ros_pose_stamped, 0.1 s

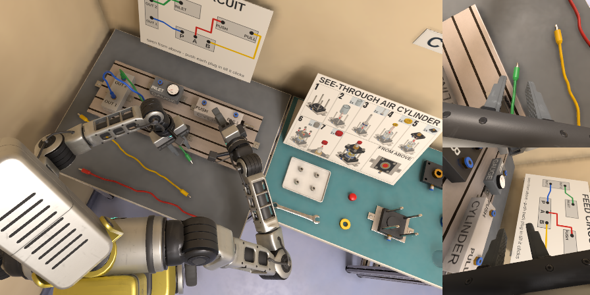R 445 -303 156, 89 38 -27, 18 26 95, 33. L 363 -181 78, -26 -34 -90, -46 86 -20, 33. Base. Camera 15 -221 1182, 30 -8 -95, -6 -100 6
right_pose: {position: {x: 0.4446, y: -0.3026, z: 0.1565}, orientation: {x: 0.381, y: 0.701, z: 0.473, w: 0.375}}
right_gripper: {position: 0.0332}
left_pose: {position: {x: 0.3632, y: -0.1807, z: 0.0781}, orientation: {x: 0.219, y: -0.950, z: 0.142, w: 0.170}}
left_gripper: {position: 0.0332}
base: {forward: 0.0000, left: 0.0000, turn_left: 0.000}

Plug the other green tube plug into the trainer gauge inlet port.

right_pose: {position: {x: 0.4449, y: -0.3028, z: 0.1564}, orientation: {x: 0.382, y: 0.700, z: 0.473, w: 0.375}}
left_pose: {position: {x: 0.3634, y: -0.1807, z: 0.0780}, orientation: {x: 0.219, y: -0.950, z: 0.142, w: 0.169}}
base: {forward: -0.0001, left: 0.0000, turn_left: 0.000}
